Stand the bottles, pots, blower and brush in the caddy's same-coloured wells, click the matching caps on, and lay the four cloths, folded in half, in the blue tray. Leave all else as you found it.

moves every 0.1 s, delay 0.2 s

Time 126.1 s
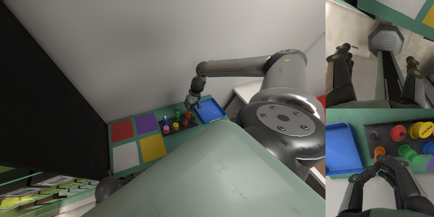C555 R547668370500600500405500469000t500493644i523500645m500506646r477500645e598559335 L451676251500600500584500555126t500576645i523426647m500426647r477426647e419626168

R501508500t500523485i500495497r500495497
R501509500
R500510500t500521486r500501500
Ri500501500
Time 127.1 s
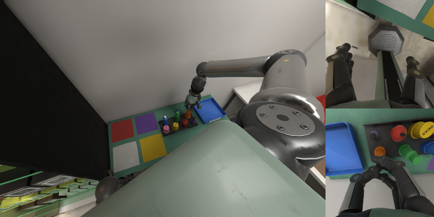C554 R547669371499600500405499469000t500498642i523491640m500509646r477491640e598559335 L452676251500600500584500555126t500576645i523426647m500426647r477426647e420626169

R499497500t500494501
R498496500t500494501i500506502m500501501r500507502
Rt500489502i500512502m500508501r500512502
R498498500t500483502i500517501m500516501r500517501
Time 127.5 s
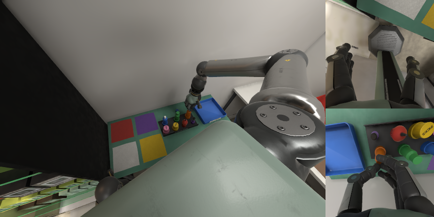C555 R547668370500600500405500469000t500493643i523501645m500508647r477500645e598559334 L451675251500600500584500555126t500576645i523426647m500426647r477426647e419626168

Rt500482501i500517500m500517500r500517500
Rt500487500i500515500r500515500
Rt500493500m500506499
Rt500498500
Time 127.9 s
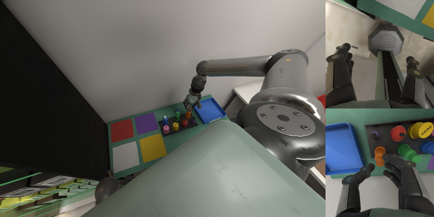C555 R547667370500600500405500469028t500477645i523517646m500522648r477517646e598558334 L451675251500600500584500555126t500576645i523426647m500426647r477426647e419626168

hold
hold
hold
R499504500t500501501m500499500
R499508500
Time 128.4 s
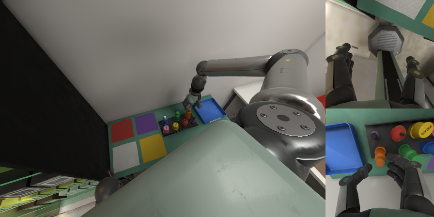C555 R547667370500600500405500469035t500473645i523524647m500526647r477524647e598558334 L451675251500600500584500555126t500576645i523426647m500426647r477426647e419626168

R499509500t500501500
R499509500
R499509500
R499508500
